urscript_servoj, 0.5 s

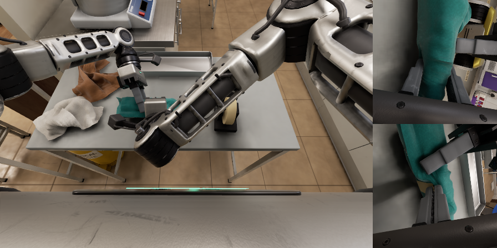R joints 86 -7 -120 115 28 -92 42, 356 87 864, 75 17 -64, 64 0 76, 1. L joints 70 27 -93 61 127 -104 -46, 375 132 845, -78 -31 -54, -56 -2 83, 34. Torso joints 397. Base. Head 0 62. Camera 104 0 1251, 47 0 -88, 0 -100 0
servoj([1.4956, -0.1252, -2.0872, 2.0097, 0.4861, -1.6030, 0.7295]) # right
rq_move(252) # right
servoj([1.2216, 0.4699, -1.6255, 1.0610, 2.2179, -1.8235, -0.7959]) # left
rq_move(177) # left
set_torso([0.397])
set_base([0.000, 0.000, 0.0000])
set_head([0.0023, 1.0826])

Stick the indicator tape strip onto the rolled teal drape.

servoj([1.4965, -0.1232, -2.0852, 2.0142, 0.4866, -1.6042, 0.7292]) # right
rq_move(249) # right
rq_move(183) # left
set_head([0.0048, 1.0808])
